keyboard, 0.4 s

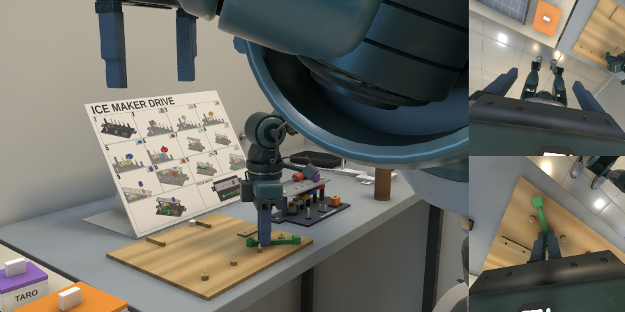R 54 353 894, 0 100 0, 11 0 -99, 7. L -89 26 564, 0 100 0, 51 0 86, 110. Base. Camera 1226, 0 21 98, 100 1 0

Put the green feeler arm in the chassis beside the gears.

R> r30 x7
